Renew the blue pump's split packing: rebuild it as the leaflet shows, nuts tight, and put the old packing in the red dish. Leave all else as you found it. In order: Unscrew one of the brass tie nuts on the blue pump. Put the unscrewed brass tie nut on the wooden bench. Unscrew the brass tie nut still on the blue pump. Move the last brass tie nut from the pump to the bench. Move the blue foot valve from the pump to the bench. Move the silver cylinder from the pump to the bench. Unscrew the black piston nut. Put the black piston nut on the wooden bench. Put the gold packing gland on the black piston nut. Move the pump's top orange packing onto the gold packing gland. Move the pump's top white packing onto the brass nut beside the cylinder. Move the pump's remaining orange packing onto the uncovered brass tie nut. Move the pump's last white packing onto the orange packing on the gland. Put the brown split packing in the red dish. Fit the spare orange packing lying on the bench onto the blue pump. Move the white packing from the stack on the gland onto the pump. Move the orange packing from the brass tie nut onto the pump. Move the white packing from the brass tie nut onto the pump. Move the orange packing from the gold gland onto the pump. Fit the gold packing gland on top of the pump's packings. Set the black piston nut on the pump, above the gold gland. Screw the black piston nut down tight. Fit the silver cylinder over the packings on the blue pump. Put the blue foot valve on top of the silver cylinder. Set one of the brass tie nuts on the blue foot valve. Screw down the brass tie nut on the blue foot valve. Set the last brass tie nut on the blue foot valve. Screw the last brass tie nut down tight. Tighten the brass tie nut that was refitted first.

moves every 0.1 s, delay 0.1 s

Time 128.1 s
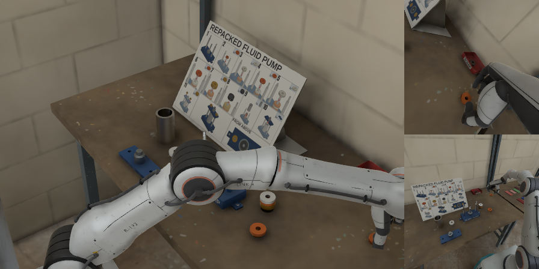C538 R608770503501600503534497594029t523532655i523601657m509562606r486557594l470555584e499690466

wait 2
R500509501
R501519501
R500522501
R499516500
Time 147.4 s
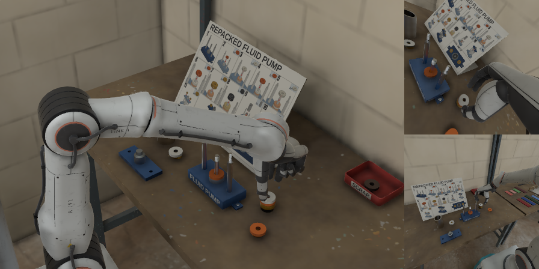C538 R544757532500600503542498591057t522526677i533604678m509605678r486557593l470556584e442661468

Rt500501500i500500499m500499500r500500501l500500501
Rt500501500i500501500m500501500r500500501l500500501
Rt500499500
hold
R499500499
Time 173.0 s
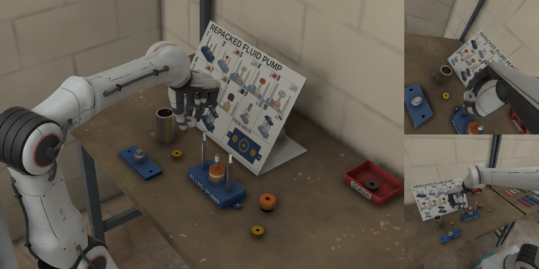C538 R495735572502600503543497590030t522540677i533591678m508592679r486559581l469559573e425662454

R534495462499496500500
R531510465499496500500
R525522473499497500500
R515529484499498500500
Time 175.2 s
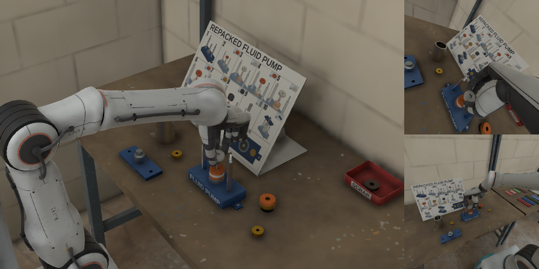C538 R511749552501600502535497594030t521540677i533591678m508592678r486561579l469560572e424662458

R500503500
hold
R500500499
hold
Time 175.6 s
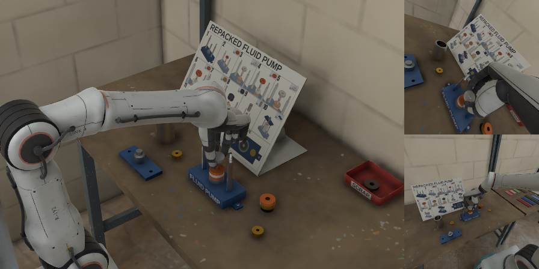C538 R511751552501600502535497594030t521540677i533591678m508592678r486561579l469560572e424662458

hold
R500505499
R500511499
R500515500
R500515500
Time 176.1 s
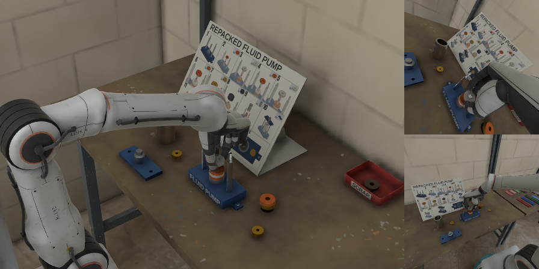C538 R511754552501600502535497594030t521540677i533590678m508591678r486561579l469560572e424662458

R500512499
R500507499
hold
hold
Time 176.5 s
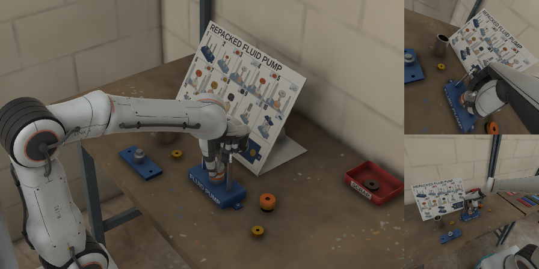C538 R512759552501600502535497594030t521540677i533590678m508591678r486561579l469560572e426661460

hold
Rt500506499i500498500m500496499
Rt501500500i500499500m500499500
Rt500499500i500501500m500501500
Rt500499500i500502500m500502500
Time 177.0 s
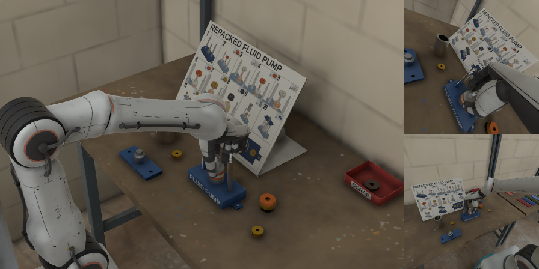C538 R511758552501600502535497594032t522538677i534591678m508592679r486561579l469560572e426661459

Rt500498500i500503500m500502500
Rt500498500i500503500m500503500
Rt500493500i500508500m500508500r500500504l501497503
Rt500492500i500510500m500509500r500498505l500498504
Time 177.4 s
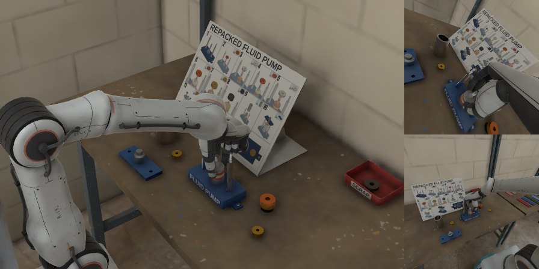C538 R511758552501600502535497594038t521536677i534595678m508596679r486561579l469559572e426661459

Rm500507499r500497510l501498507
Rt500498499l501499505
Rr500500505
Rm501500500r500500503l500500502
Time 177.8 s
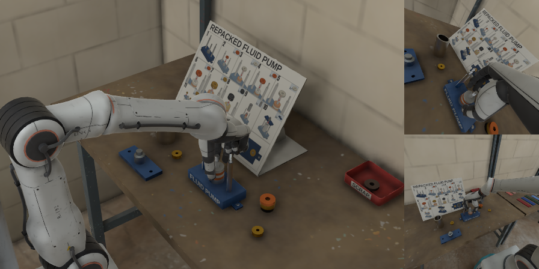C538 R511758552501600502535497594053t521529677i534604678m508604678r486558590l469556580e426661459

Rr500500503l500500502
Rl501500502
Rr500499502l501500502
Rl501500502
R500493499
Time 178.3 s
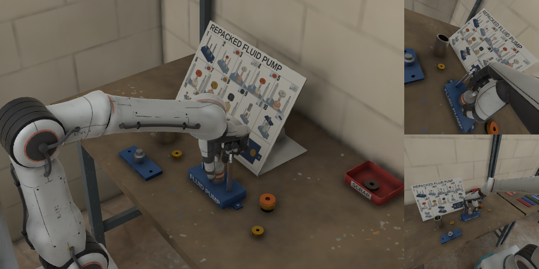C538 R511758552501600502535497594053t521529676i534604678m509604678r486557593l470556583e426661459

R500481499l500499501
R500468499l500499501
R500457500
R504453497
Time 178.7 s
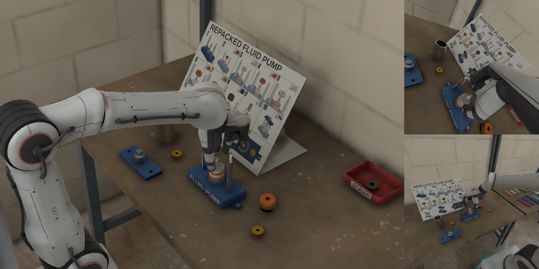C538 R511748552501600503535497594053t521529676i534604678m509604678r486557594l469555584e424662458

R511455492500501500500
R523465486
R535482480499502501500
R541500477499502501500
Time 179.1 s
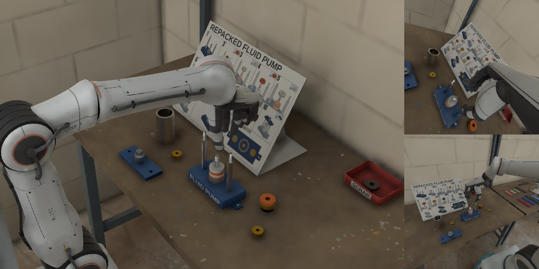C538 R516732549502600503536496593053t521529676i534604678m509604678r486557594l469555585e422662458

R540514477500502500500
R535525479500502500500
R532535481500502500500
R527539484500502499500
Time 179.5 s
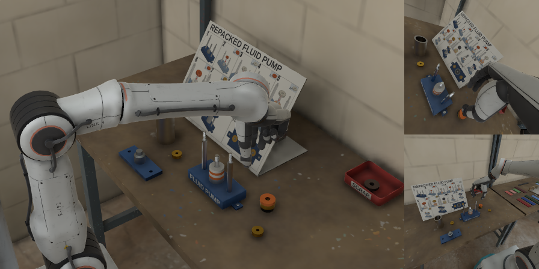C538 R533737539500600503539497592053t521529676i534604678m509604678r486557594l469555585e431661464

R522540486499502499500
R516537490499502499500
R510532494500502499500
R505524496
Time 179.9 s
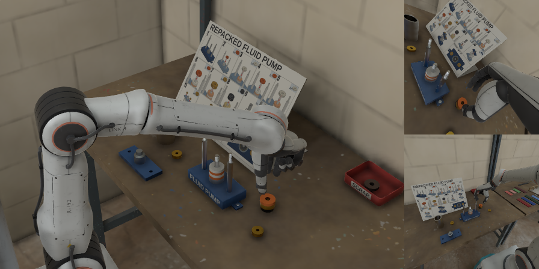C538 R544755533500600503541498591053t521529676i534604678m509604678r486557594l469555585e440661467

R501516498500501499500
R500508499
hold
R500501500
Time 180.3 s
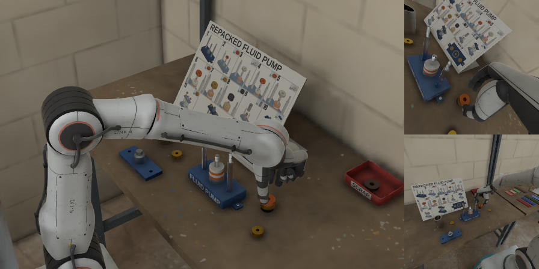C538 R545762532501600503542497591053t521529676i534604678m509604678r486557594l469555585e443662468

hold
hold
R499499499
hold
hold
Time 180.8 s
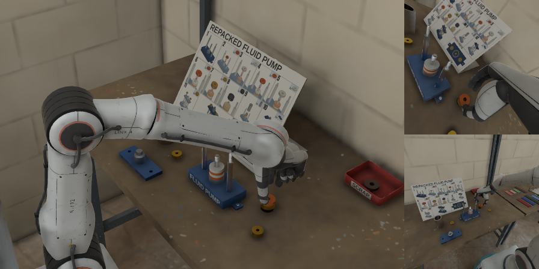C538 R545762532501600503542497591053t521529676i534604678m509604678r486557594l469555585e443662468

hold
R498507499
R498515499
R498517499
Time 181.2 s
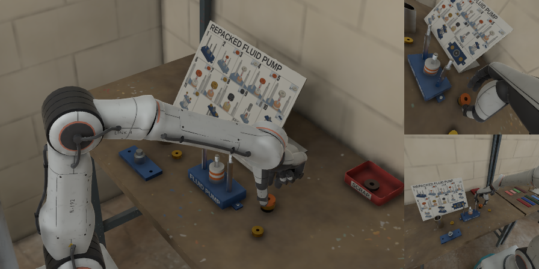C538 R544764532501600503542497591053t521529676i534604678m509604678r486557594l469555585e443662468

R499512499
R500506499
R500501499
hold
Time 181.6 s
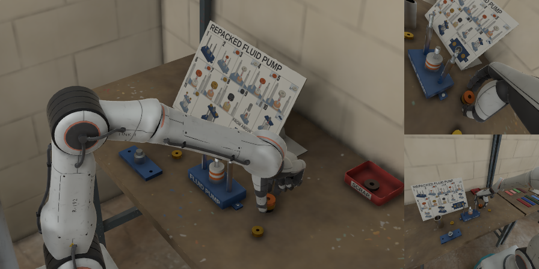C538 R544769532501600503542497591053t521529676i534604678m509604678r486557594l469555585e445662469

hold
Rt500502501i500496500m500497500
Rt500504501i500494500m500495500
Rt500504500i500494500m500495500
Rt500506500i500494500m500495500
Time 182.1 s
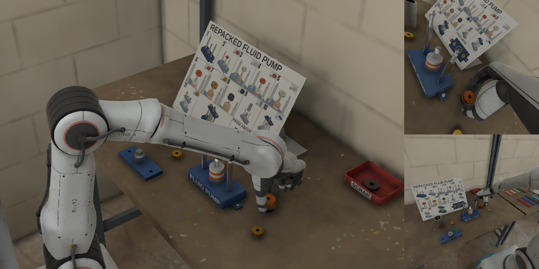C538 R544769532501600503542497591048t521531677i534600678m509601678r486557594l469555585e445662469

Rt500505500i500494500m500495500
Rt500505500i500494500m500495500
Rt500505500i500494500m500495500
Rt500501500i500494500m500495500
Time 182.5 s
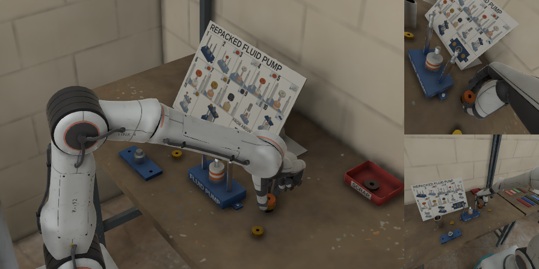C538 R544769532501600503542497591035t522537677i534592678m509594678r486557594l469555585e445662469

Ri500499500m500499500
Rt500506498i499497498m500499499r500501499l501500499
Rt501512497i499496498m500498498r500500496l501501497
Rt501514497i499494498m499495498r500500496l501501496
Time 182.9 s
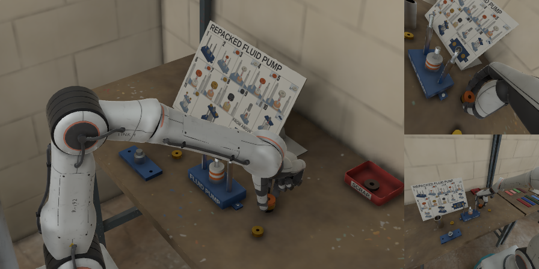C538 R544769532501600503542497591033t521537677i534590679m509592678r486557594l470555584e445662469

R499497500r500500496l501501496
R498486500i499493499r500500496l501501496
R497473501500499500500t501511498r500500496
R492461504500498500500i499493498r500501496l500501497
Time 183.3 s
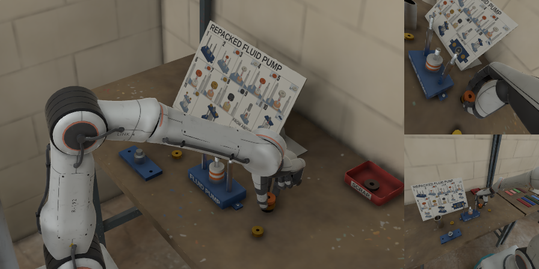C538 R544766532501600503542497590030t522540676i534590678m508592678r486557588l470557579e444662468

R486455508500498500500r500501496l500501497
R481452511500498500500
R477453513t501512497r500501496l500501497
R474454514499498501500
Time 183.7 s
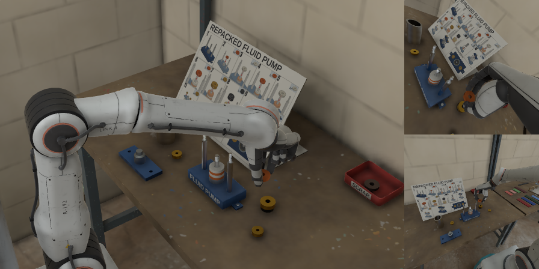C538 R540751535502600503540497591030t521539677i534590678m508592677r486557584l470558575e435661466

R472459516499497501500
R465474521r499502499l500501499
R458491525501498501500
R459509524501498501500
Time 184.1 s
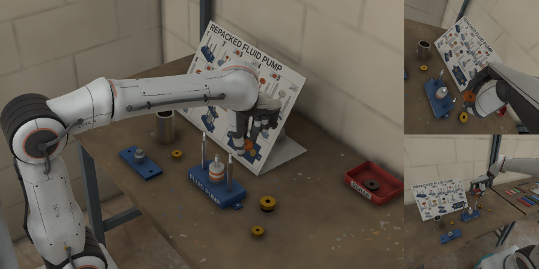C538 R526731544502600502537498593030t521539677i534590678m508592677r486559581l469559573e426661461

R467520519500498500500r500502499
R481528511
R493529504501499501500
R499522500
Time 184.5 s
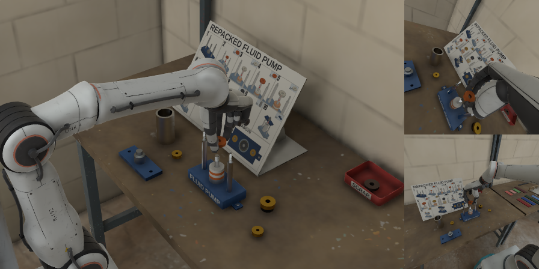C538 R512737552502600501535498594030t521539677i534590678m508592678r486561580l469560572e422662457

R501513499
R500506499
R500503499
hold
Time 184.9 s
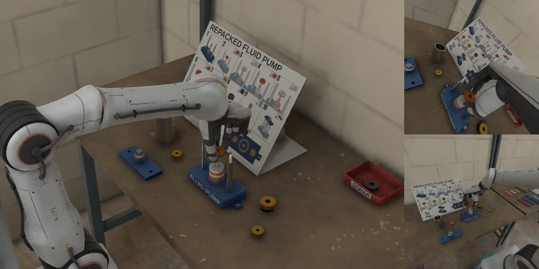C538 R512746553501600502535498594030t521539677i534590678m508592678r486561580l469560572e423662458

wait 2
R500500499
R500501499
R500502499
R500504499
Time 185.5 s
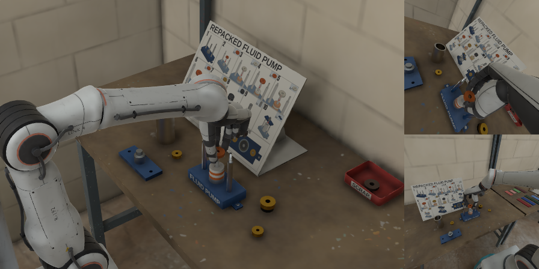C538 R512746552501600502535497594030t521539677i534590678m508592678r486561580l469560572e423662458

R500505499
R500505500
R500504500
R500504499
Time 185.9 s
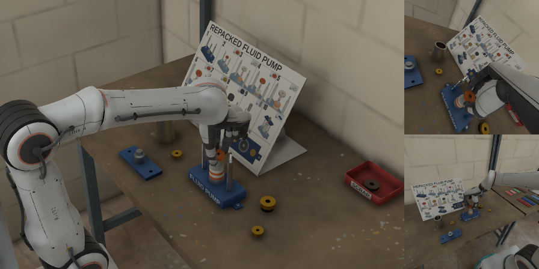C538 R512748552501600502535497594030t521539677i534590678m508592678r486561580l469560572e424662458

R500505499
R500505499
R500505499
R500505499
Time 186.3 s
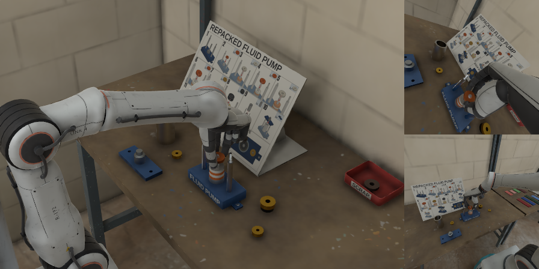C538 R512751552501600502535497594030t521539677i534590678m508592678r486561580l469560572e424662458

R500505500
R500505500
R500506500
R500505499
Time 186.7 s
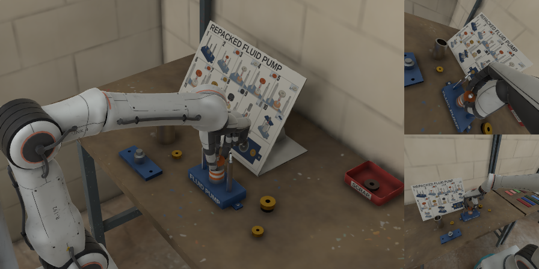C538 R512753552501600502535498594030t521539677i534590678m508592677r486561580l469560572e425661459

R500504499
R500504499
R500504499
R500504499t500512497
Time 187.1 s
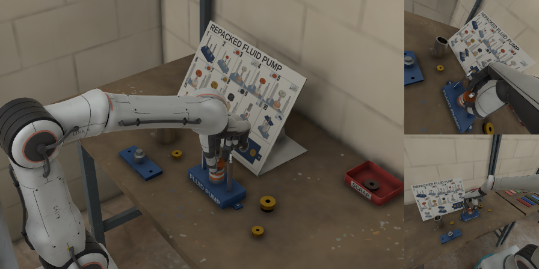C538 R512755552501600502535497594030t521539677i534590678m508592677r486561580l469560572e425661459

R500503500
R500503500
hold
R500499499
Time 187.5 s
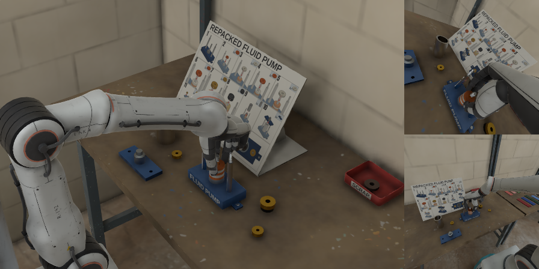C538 R512757553501600502535497594030t521539676i534589678m508592677r486561580l469560572e426661459

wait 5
Rt501510498i499495499m501496499
Rt500504499i500498499m500498499
Rt500499500i500501500m499500500
Rt500499500m499501500
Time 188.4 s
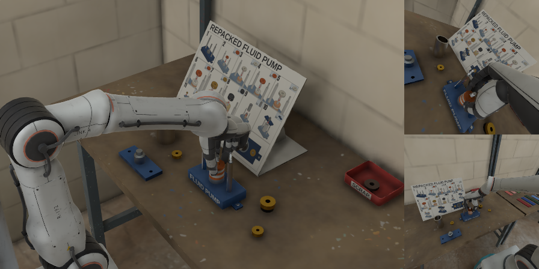C538 R512757553501600502535497594031t521538677i534590678m509592678r486561580l469560572e426661459

Rt500499500i500502500m500502500
Rt500498500i500502500m500503500
Rt500496500i500505500m500504500r500500501l500500501
Rt500491500i500511500m500509500r500500504l500500504
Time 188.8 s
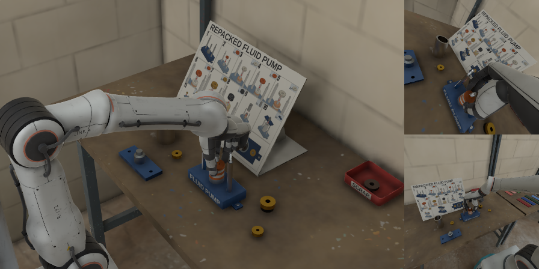C538 R512757553501600502535497594036t521536677i534593678m508595678r486561580l469560572e426661459

Rt501494500m501508500r500499506l501497507
Rr500495507l502495506
Rr500497507l501497506
Rr500499506l500499505
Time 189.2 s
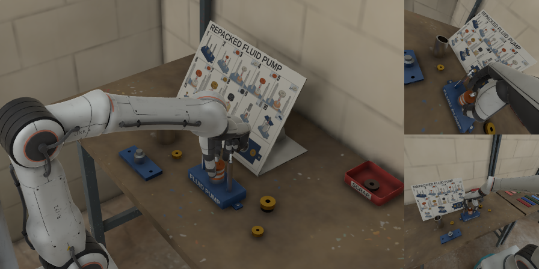C538 R512757553501600502535497594052t521530677i534603678m509603678r486559586l470556579e426661459

Rr500500503l500500503
Rr500500503l501500502
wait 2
R500499499
R500490499
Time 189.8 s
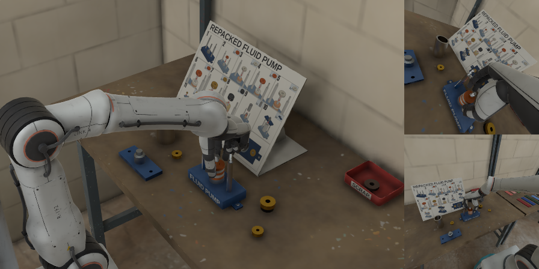C538 R512757553501600502535497594053t521529677i534603678m509604678r486557593l470555584e426661459

R500477499
R499464499
R500457499
R507455495
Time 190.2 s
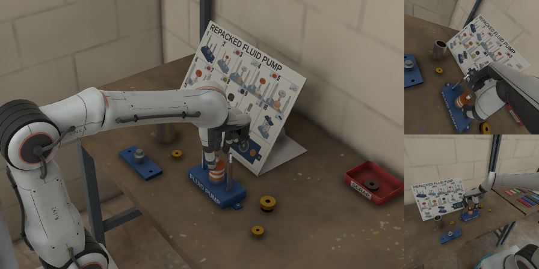C538 R512748552501600503535497594053t521529677i534603678m509604678r486557593l470555584e423662458

R517460489500501500500
R530474482500502500500
R539492477499502501500
R539511477499502501500
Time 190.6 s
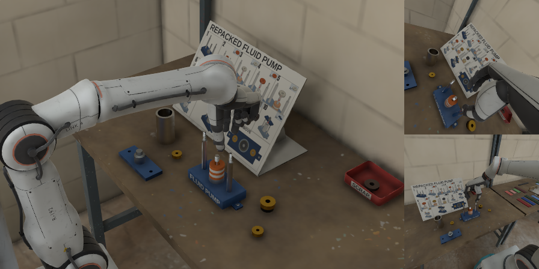C538 R519731548502600503536497593053t521529677i534603678m509604678r486557593l470555584e423662459

R535525478500502500500
R531535480500502500500
R528538483500502499500
R524540485500503499500
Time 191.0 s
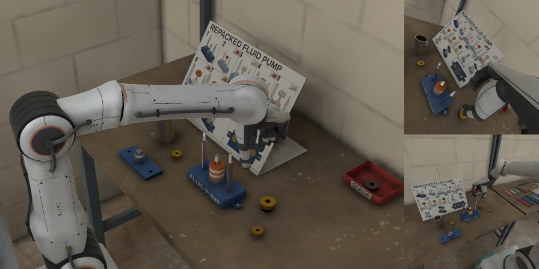C538 R534740538500600503539497592053t521529677i534603678m509604678r486557593l470555584e432661464

R520539487
R514535491499502499500
R508529494
R503521497
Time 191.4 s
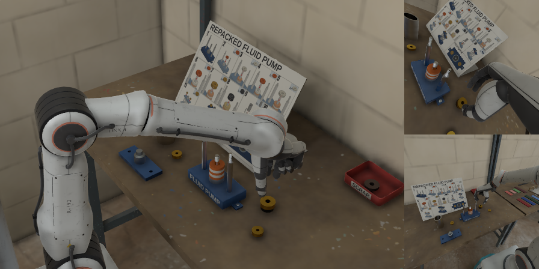C538 R543757533500600503542497591053t521529677i534603678m509604678r486557593l470555584e441661467

R501514499
R499506500
R499502500
hold
